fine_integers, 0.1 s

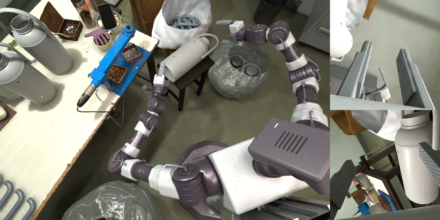R 706 -244 783, 74 29 -61, -57 -22 -79, 100. L 628 111 783, 88 -46 -7, 10 3 99, 38. Camera 113 253 1663, 31 -7 -95, -34 -94 -4
70585,-24385,78284,-19048,13012,-6319,9999,62795,11085,78273,14220,9325,7669,3801

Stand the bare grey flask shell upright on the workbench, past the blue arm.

70633,-24320,76179,-19055,13016,-6311,9999,62745,11108,76188,14225,9326,7675,3801
